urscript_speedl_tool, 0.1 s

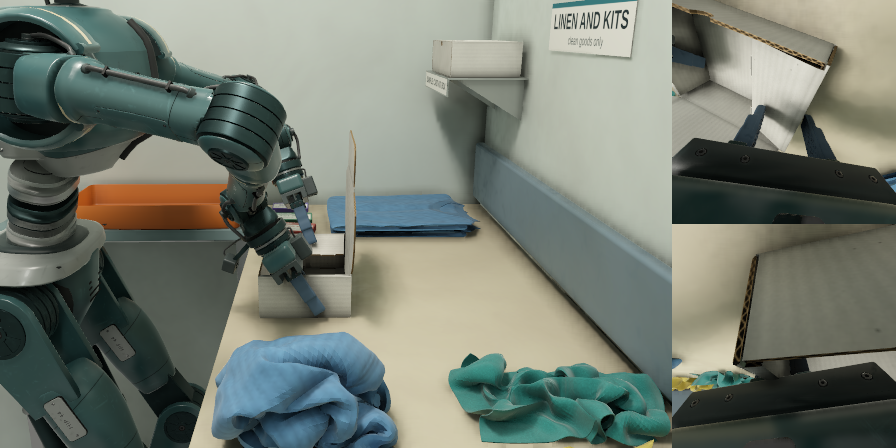R -31 432 990, 55 83 -5, -5 9 99, 14. L -49 386 1200, 35 88 -31, -2 33 94, 52. Base. Camera 455, 0 28 96, 100 0 0

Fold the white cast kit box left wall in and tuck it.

speedl(in_tool([0.000, 0.000, 0.000, 0.00, 0.00, 0.00]), a=5) # right
rq_move(229) # right
speedl(in_tool([0.008, 0.028, 0.065, -0.59, -0.37, 0.30]), a=5) # left
rq_move(149) # left
set_base([0.000, 0.000, 0.00])
